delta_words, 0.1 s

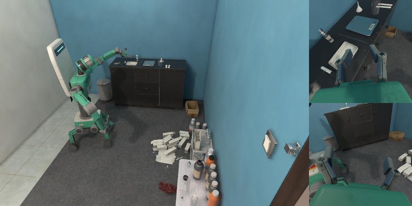R -477 1300 1727, 28 7 96, 87 40 -29, 116. L -373 906 2722, 74 53 42, 50 -1 -87, 47. Base. Camera 1843, -1 53 85, 100 1 0

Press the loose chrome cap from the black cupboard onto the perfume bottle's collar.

R right 0 L right 0 tipaway 0 B476520514
